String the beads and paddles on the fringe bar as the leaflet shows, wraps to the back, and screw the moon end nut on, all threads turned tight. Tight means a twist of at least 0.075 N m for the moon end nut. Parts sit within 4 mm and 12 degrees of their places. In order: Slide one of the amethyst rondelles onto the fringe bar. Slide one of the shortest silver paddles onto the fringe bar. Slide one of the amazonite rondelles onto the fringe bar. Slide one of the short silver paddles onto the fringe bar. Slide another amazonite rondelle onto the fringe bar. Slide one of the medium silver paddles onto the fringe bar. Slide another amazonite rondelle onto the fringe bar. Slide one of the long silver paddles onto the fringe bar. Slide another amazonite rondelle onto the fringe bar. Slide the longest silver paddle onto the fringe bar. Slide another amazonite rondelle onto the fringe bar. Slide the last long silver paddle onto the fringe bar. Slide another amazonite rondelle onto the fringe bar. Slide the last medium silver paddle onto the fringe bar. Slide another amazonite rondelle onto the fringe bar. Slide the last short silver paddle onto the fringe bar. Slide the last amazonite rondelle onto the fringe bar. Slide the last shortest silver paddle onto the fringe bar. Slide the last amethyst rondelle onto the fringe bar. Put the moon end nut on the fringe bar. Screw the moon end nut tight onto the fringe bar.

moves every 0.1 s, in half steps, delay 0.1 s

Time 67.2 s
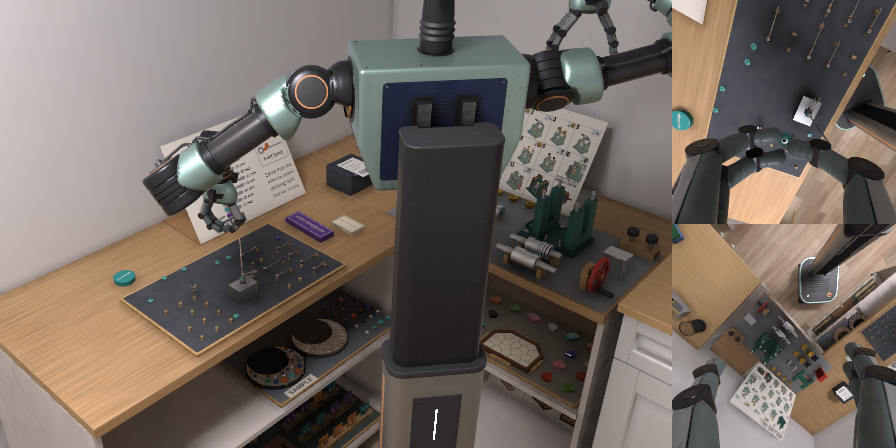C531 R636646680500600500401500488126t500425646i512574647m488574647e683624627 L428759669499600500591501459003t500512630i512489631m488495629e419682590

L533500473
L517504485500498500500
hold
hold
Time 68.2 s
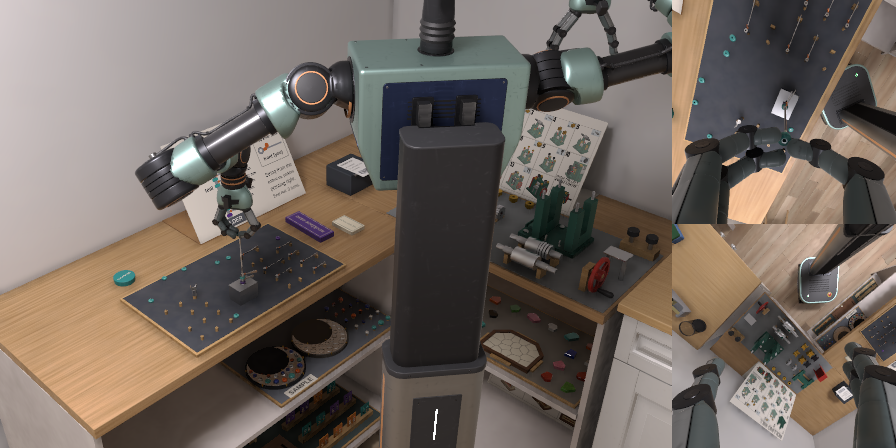C531 R637646680500600500401500488126t500425646i512574647m488574647e683624627 L438758660500600500592500461003t500512630i512489631m488495629e418678587

L501520498499500502500
L501520498496500505500
L501522498490500512500
L500526500485500521500
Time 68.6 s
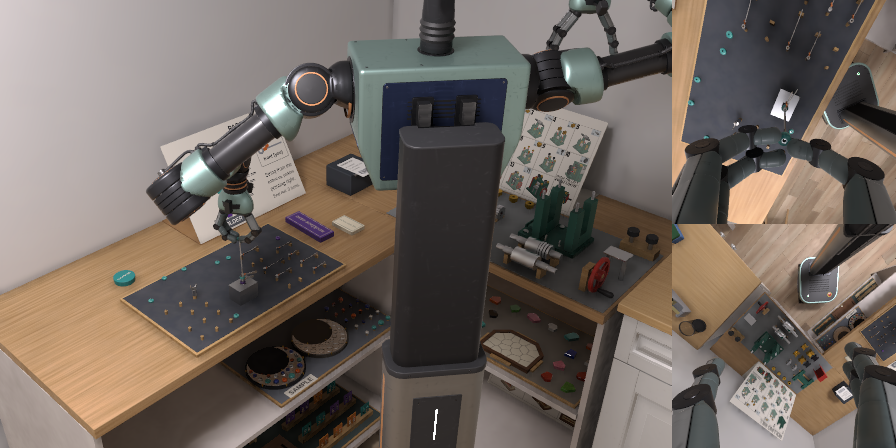C531 R636646680500600500401500488126t500425646i512574647m488574647e683624627 L439762661499600499592501461003t500512630i512489631m488495629e424687585

L502528501481500526500
L503528500478500526500
L503528500478500526500
L503530500478500526500
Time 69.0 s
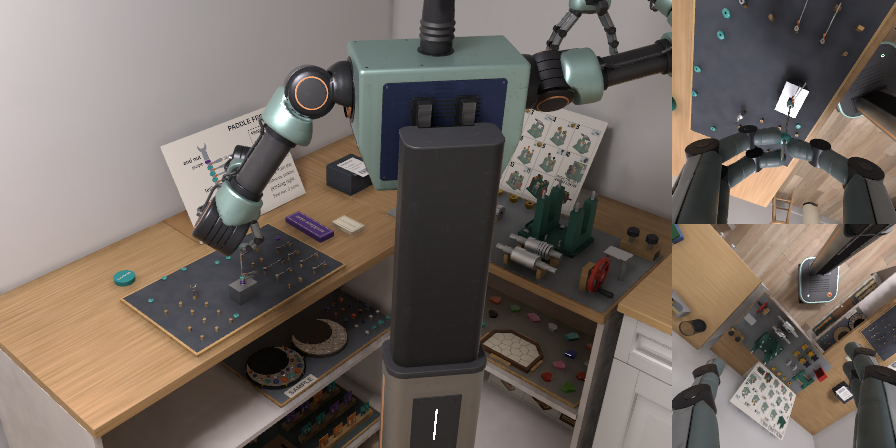C531 R636646680500600500401500488126t500425646i512574647m488574647e682624627 L438767661485598488591509461003t500512630i512489631m488495629e445708589

L501528498480500525500
L503530497482500522500
L500542497487502515500
L500556497
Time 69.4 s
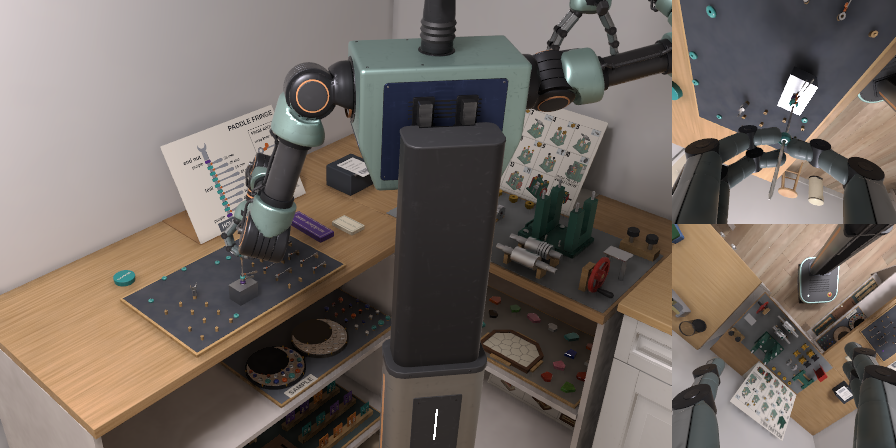C531 R637646680500600500401500488126t500425646i512574647m488574647e683624627 L439774661467591473589520459002t500511629i512489631m488495629e463718597

L498554496499500504500
L498546496
L498528499
L498510499
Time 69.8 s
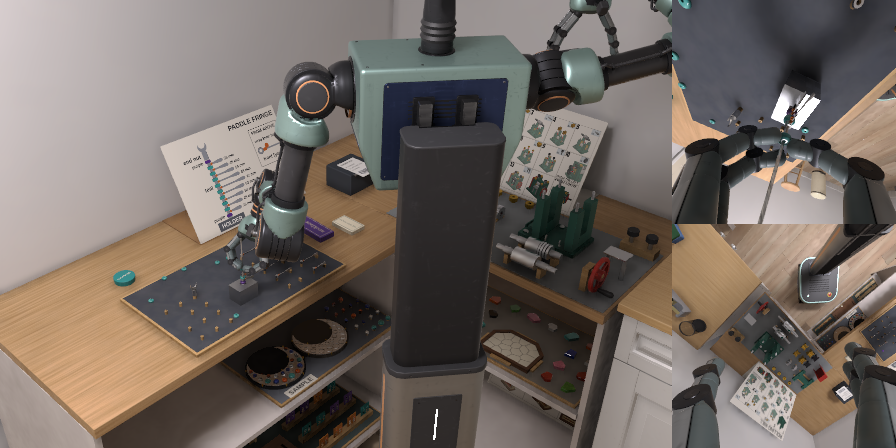C531 R637646680500600500401500488126t500425646i512574647m488574647e683624627 L439785660463588470588522458002t500511629i512489631m488495629e470720600

hold
hold
L498500499
hold
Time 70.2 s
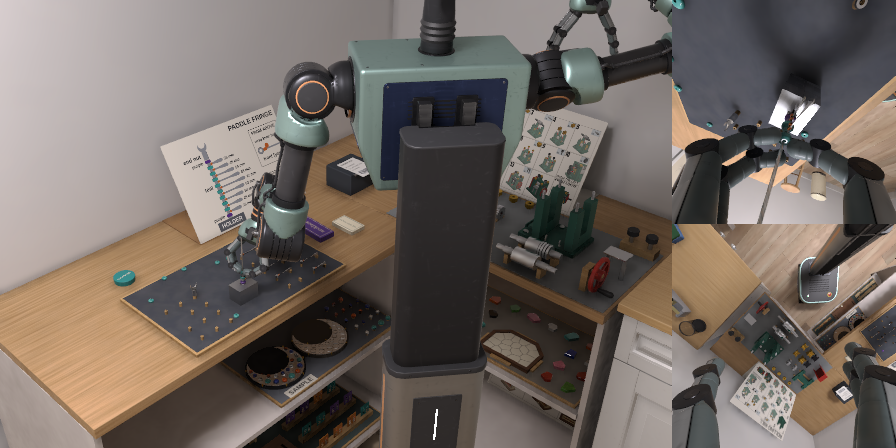C531 R637646680500600500401500488126t500425646i512574647m488574647e683624627 L439786661463588471588522458002t500511629i512489631m488495629e470720600

hold
Lt500498499i500503499
Lt500499500i500501500
Lt500501500i500499500m500499500
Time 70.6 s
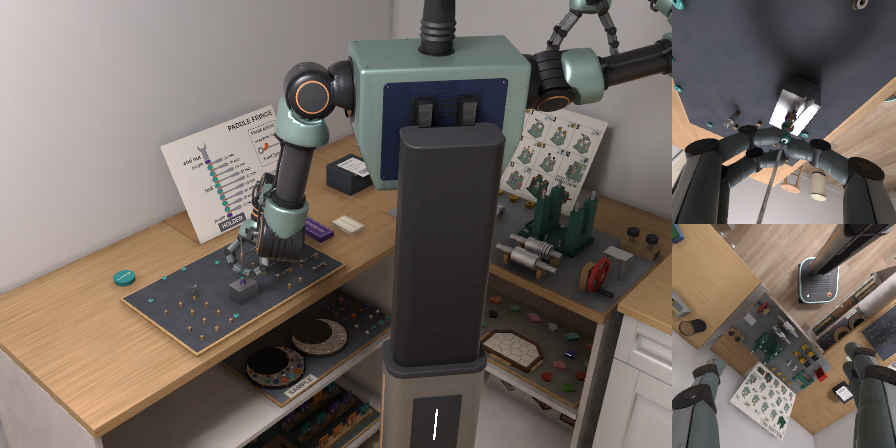C531 R637646680500600500401500488126t500425646i512574647m488574647e683624627 L439786661463588471588523458003t500511629i512489631m488495629e470720600

Lt500503500i500497500m500497500
Lt500504500i500496499m500495500
Lt500506500i500494500m500491501
Lt500504500i500496500m500491501
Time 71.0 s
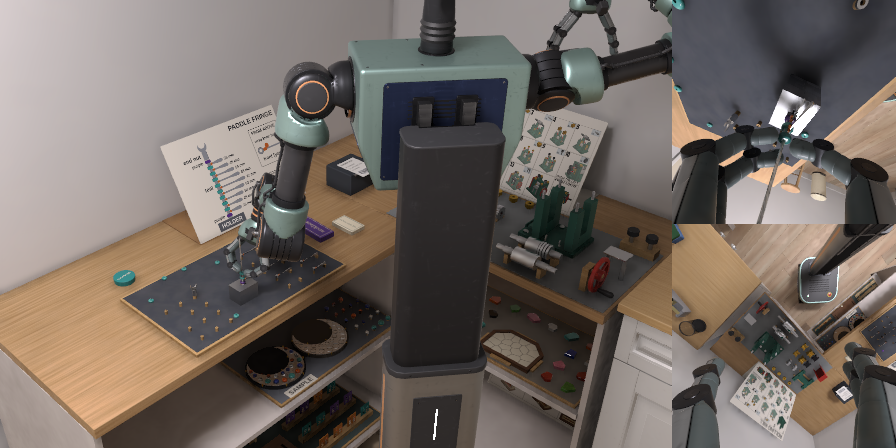C531 R637646680500600500401500488126t500425646i512574647m488574647e683624627 L439786661463588471588522458008t500514630i512487631m488493629e470720600

Li500498500
Lm500496501
hold
hold
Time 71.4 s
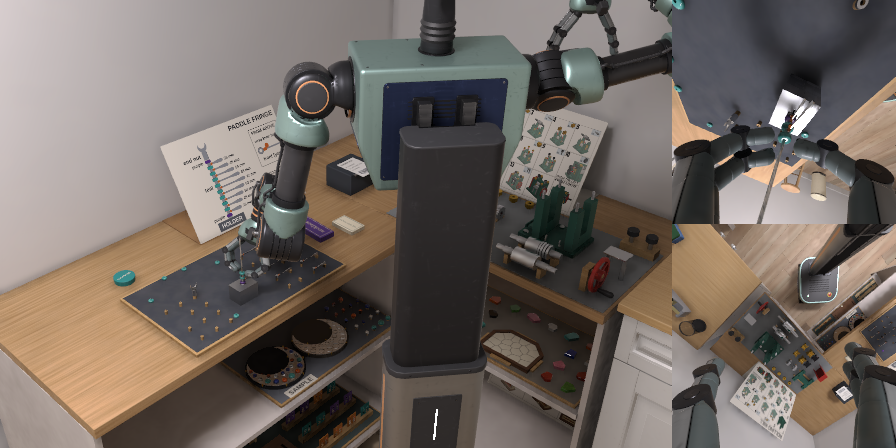C531 R637646680500600500401500488126t500425646i512574647m488574647e683624627 L439786661463588471588523458018t500518630i512483631m488483630e470720600

hold
L500476497
L500452497
L498438496503500497500
L498438496506500492500
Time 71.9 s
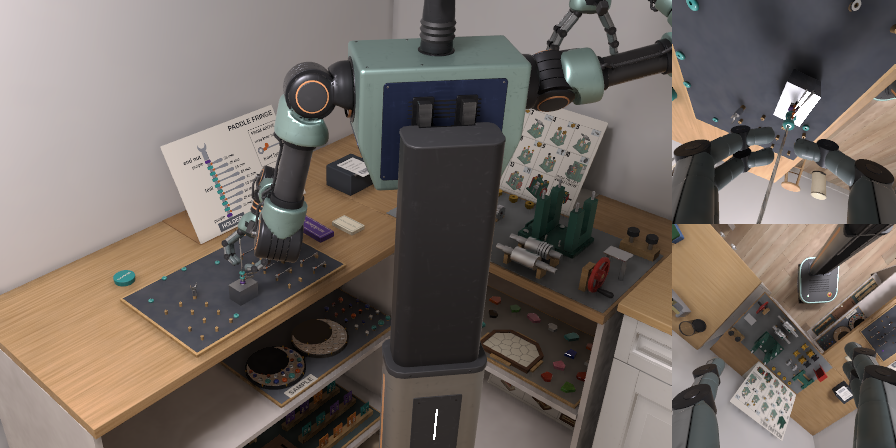C531 R637646680500600500401500488126t500425646i512574647m488574647e683624627 L439781661463588471588523458018t500518630i512483631m488483630e469720599

L495438496513500485500
L494440498519500477500
L493442496520500472500
L495444496521500471500t500497500i500503500m500502500
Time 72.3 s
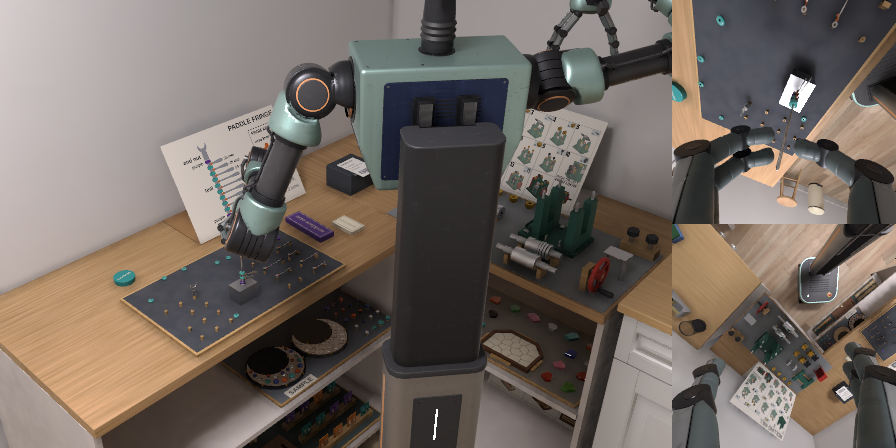C531 R637646680500600500401500488126t500425646i512574647m488574647e683624627 L439767661474595481590516459018t500518630i512483631m488483630e456715593

L498448496520500472500t500498499i500501499m500501499
L500454497517500476500t500498500i500502500m500501500
L512472510512504482500t500499500
L528490526506508489500t500498499i500502499m500502500
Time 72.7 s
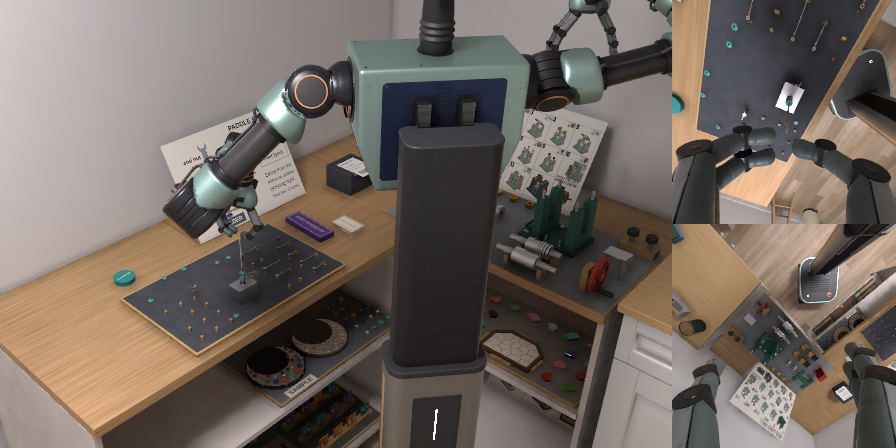C531 R636646680500600500401500488126t500425646i512574647m488574647e683624627 L438757661491599493591506459014t500516629i512485630m488484630e429695587

L538514539501514496500t500499500i500502500m500501500
L543536543497520500500i500501500
L544550544496522502500t500499501i500501501m500502501
L546564545496526505500t500499500i500501500m500501500
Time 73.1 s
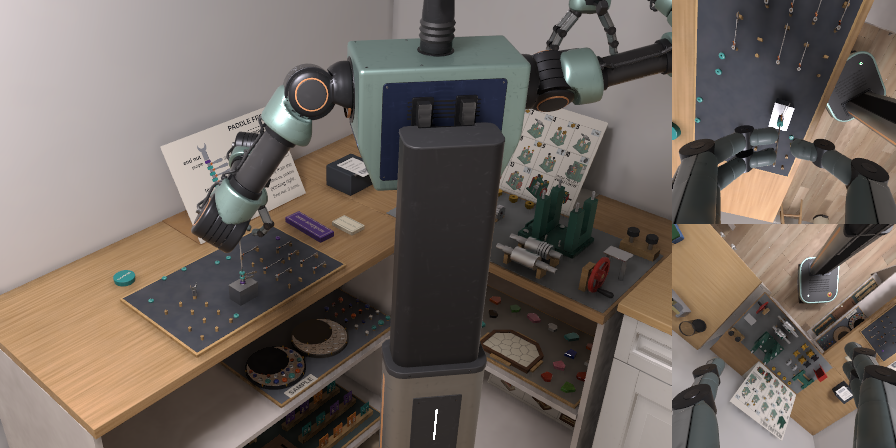C531 R637646680500600500401500488126t500425646i512574647m488574647e683624627 L447762669494600494586503449012t500515629i512486630m488485630e441706592

L549578548496528505500m500501500
L550590546496530505500
L544596541497530503500
L532598531499526504500
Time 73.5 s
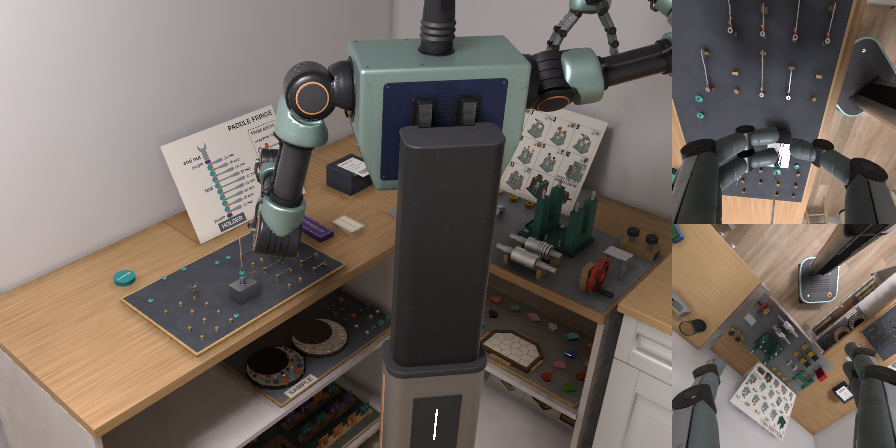C531 R637646680500600500401500488126t500425646i512574647m488574647e683624627 L457779679490599493574502433010t500514629i512487630m488486630e468720603

L522598521499522504500
L511578512500516503500
L505554504502510501500
L498528499
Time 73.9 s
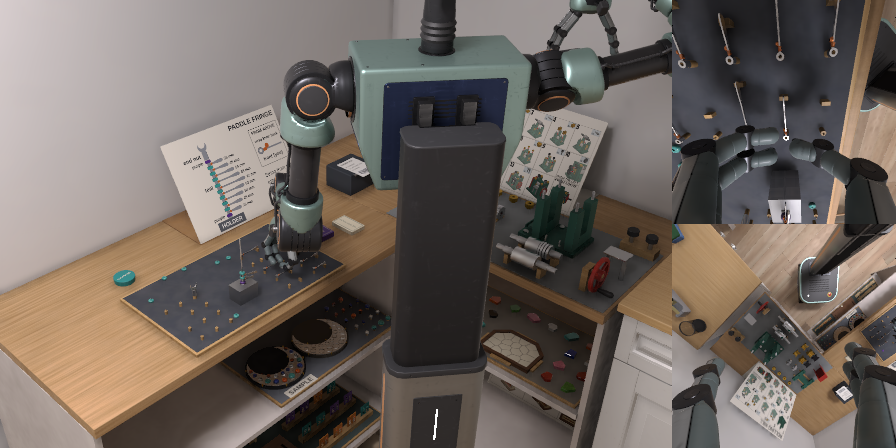C531 R637646680500600500401500488126t500425646i512574647m488574647e683624627 L461796683487599493564503423010t500514629i512487630m488486630e479722610

L497512497
hold
L500500497
hold
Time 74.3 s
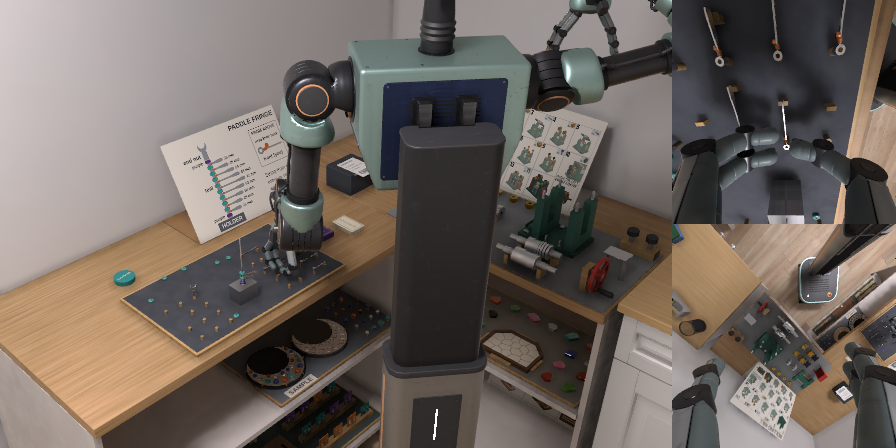C531 R637646680500600500401500488126t500425646i512574647m488574647e683624627 L461800683487599493563503422010t500514629i512487630m488486630e480722611

hold
hold
L498508499500502500500
L498516499
L498518499
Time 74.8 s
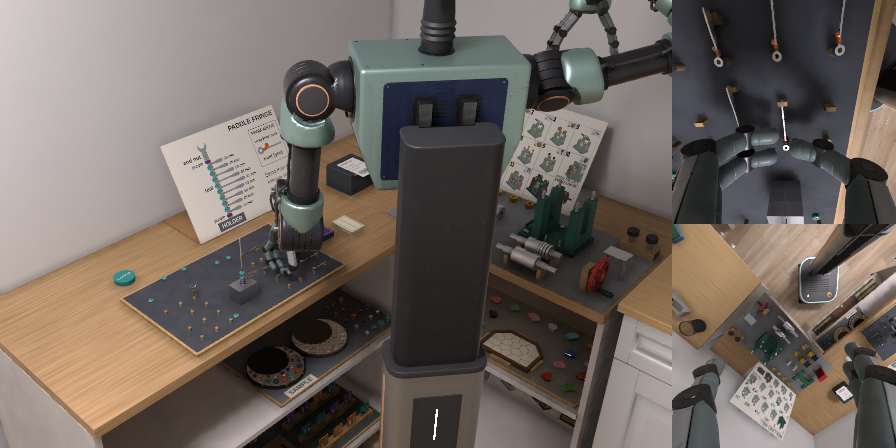C531 R637646680500600500401500488126t500425646i512574647m488574647e683624627 L461801683487599493563503422010t500514629i512487630m488486630e480722611

L498516499
hold
L500502497
hold
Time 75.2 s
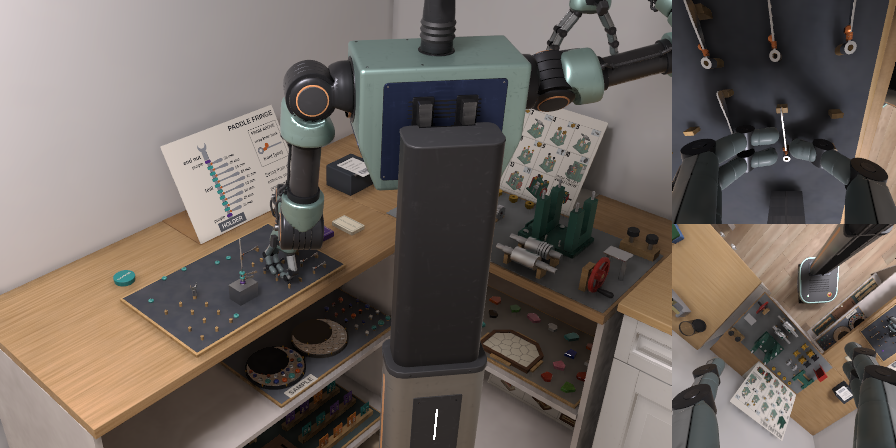C531 R637646680500600500401500488126t500425646i512574647m488574647e683624627 L461804683486599493562503422010t500514629i512487630m488486630e480722612

Lt500496500i500505500m500505500
hold
Lt500496500i500505500m500505500
Lt500496500i500505500m500505500
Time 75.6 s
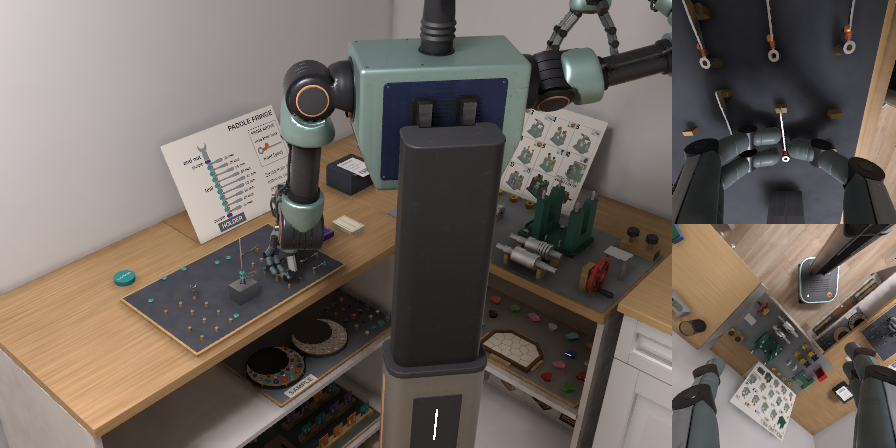C531 R637646680500600500401500488126t500425646i512574647m488574647e683624627 L461804683486599494562503422004t500511629i512490631m488490631e480722612

Li500505500m500505500
Lt500501499i500500499m500500499
Lt500499498i500501498m500501498
hold
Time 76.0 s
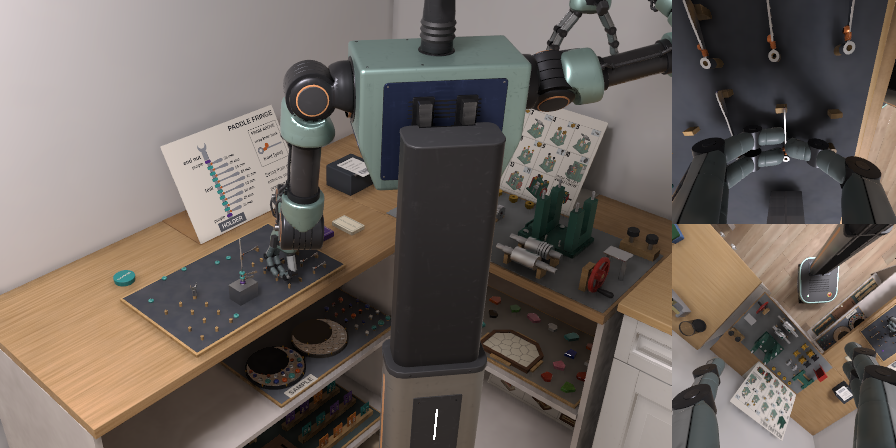C531 R637646680500600500401500488126t500425646i512574647m488574647e683624627 L461804683486599494562503422000t500510629i512493631m488492631e480722612

Lt500497499i500502499m500502499
hold
hold
L497480497
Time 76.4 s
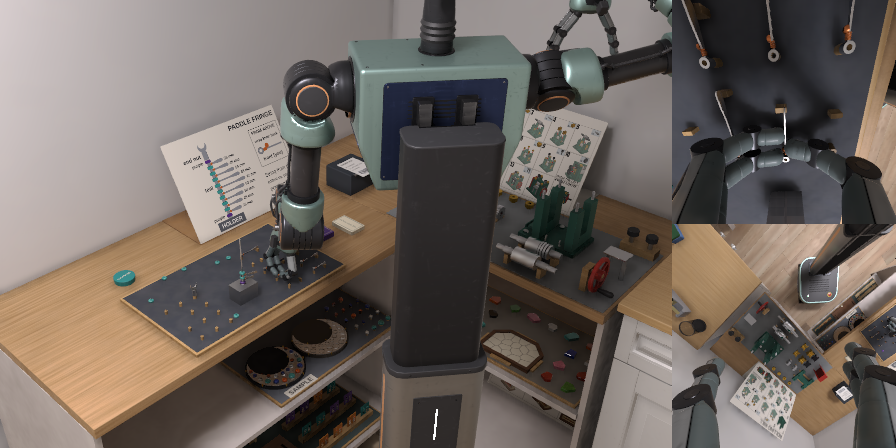C531 R637646680500600500401500488126t500425646i512574647m488574647e683624627 L461804683486599493562503422000t500509629i512493630m488492630e480722612

L495458496
L487430487
L475408477502502501500
L465396467
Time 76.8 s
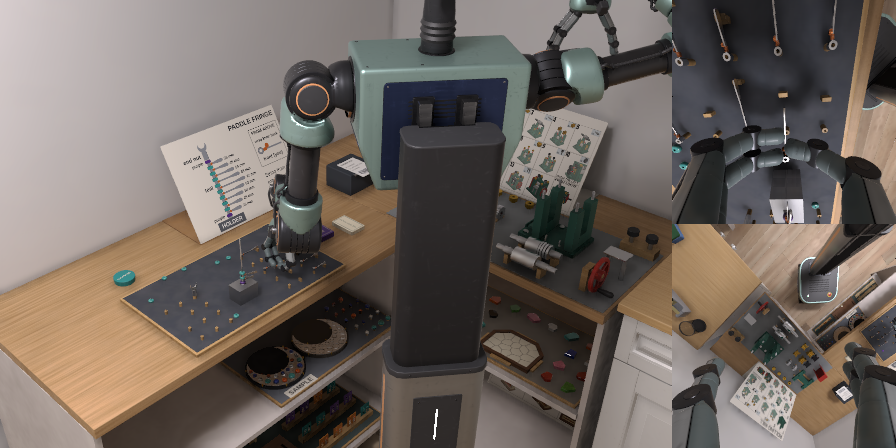C531 R637646680500600500401500488126t500425646i512574647m488574647e683624627 L460796682486599494562504422000t500509629i512493630m488492630e479722609

L462396461502502501500
L456396459502504501500
L455400458
L451408455500502500500
